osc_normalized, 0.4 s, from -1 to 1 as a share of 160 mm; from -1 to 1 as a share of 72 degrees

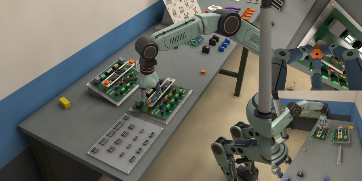R 222 596 69, -1 1 -100, 40 -91 -1, 17, tips 0 -16 146, 15 9 145, -15 9 145. Base. Camera -500 1229 820, 64 -50 -59, -65 -76 -6

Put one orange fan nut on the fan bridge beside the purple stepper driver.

[-0.003, -0.001, -0.001, -0.007, 0.000, -0.366, 0.96, 0.000, 0.000, 0.000, 0.000, 0.000, 0.000, 0.000, 0.000, 0.000, 0.000, 0.000, 0.000]
